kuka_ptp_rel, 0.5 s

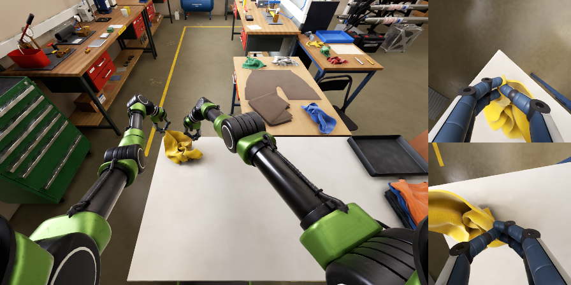R joints -23 70 1 45 -59 96, 712 119 120, 0 4 -100, -5 -100 -4, 0, tips 0 -6 143, 12 -2 143, -12 2 145. L joints 12 52 39 37 -75 109, 772 303 119, 0 0 -100, 59 -81 0, 0, tips 0 9 145, 12 -3 147, -12 -4 146. Torso joints 639. Base. Head 0 52. Camera 112 2 838, 62 0 -79, 0 -100 0

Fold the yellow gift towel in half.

R: PTP_REL {A1 0.04, A2 0.05, A3 -0.15, A4 0.05, A5 0.07, A6 -0.12}
L: PTP_REL {A1 0.02, A2 0.02, A3 -0.08, A4 0.01, A5 0.03, A6 -0.06}
SET_torso({t1 39.9})
